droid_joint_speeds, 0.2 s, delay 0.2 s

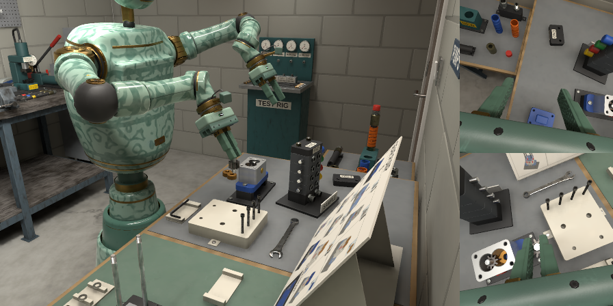R joints 88 41 -89 119 82 -109 -55, 520 -171 157, 58 -11 -81, -20 -98 0, 11. L joints 122 44 -113 121 -135 81 59, 518 179 236, 57 -1 -82, 0 -100 1, 67. Torso joints 349. Base. Camera 908 -999 506, -41 84 -35, 90 43 0

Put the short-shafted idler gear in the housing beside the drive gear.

[0.12, -0.53, -0.13, -0.23, 0.31, -0.24, 0.57, 1.00, 0.00, -0.01, 0.00, 0.00, 0.00, 0.00, 0.00, 0.39, 0.000, 0.000, 0.000, 0.00]
